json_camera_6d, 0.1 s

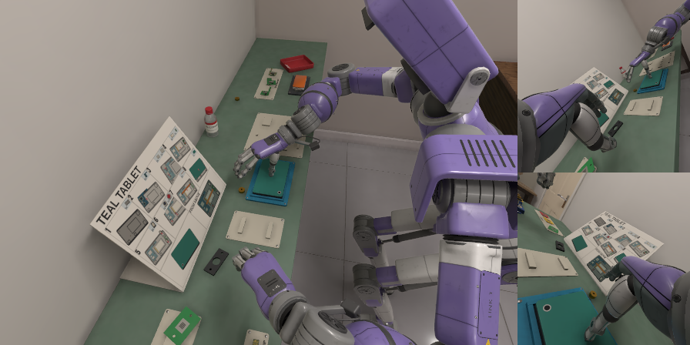R -9 4 913, -34 76 55, -84 2 -55, 96, tips 15 -12 123, 21 104 125, 4 106 125, -12 106 122. L 1 207 589, -20 38 90, 49 83 -25, 51, tips 16 -14 125, 21 -80 125, 4 -80 125, -12 -80 122. Base. Camera 714, -2 -69 -72
{"right": {"position": [-0.009, 0.004, 0.913], "rotation": [0.427, 0.647, -0.632, -0.836, 0.016, -0.548], "gripper": 0.096, "thumb": [0.015, -0.012, 0.123], "index": [0.021, 0.104, 0.125], "middle": [0.004, 0.106, 0.125], "ring": [-0.012, 0.106, 0.122]}, "left": {"position": [0.001, 0.207, 0.589], "rotation": [0.847, -0.396, 0.355, 0.494, 0.834, -0.245], "gripper": 0.051, "thumb": [0.016, -0.014, 0.125], "index": [0.021, -0.080, 0.125], "middle": [0.004, -0.080, 0.125], "ring": [-0.012, -0.080, 0.122]}, "base": [0.000, 0.000, 0.000]}

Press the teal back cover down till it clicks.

{"right": {"position": [-0.008, 0.012, 0.921], "rotation": [0.425, 0.647, -0.634, -0.838, 0.015, -0.546], "gripper": 0.096, "thumb": [0.015, -0.012, 0.123], "index": [0.021, 0.106, 0.125], "middle": [0.004, 0.106, 0.125], "ring": [-0.012, 0.106, 0.122]}, "left": {"position": [0.001, 0.207, 0.588], "rotation": [0.847, -0.396, 0.355, 0.494, 0.834, -0.245], "gripper": 0.052, "thumb": [0.015, -0.014, 0.125], "index": [0.021, -0.081, 0.125], "middle": [0.004, -0.079, 0.125], "ring": [-0.012, -0.081, 0.122]}, "base": [0.000, 0.000, 0.000]}
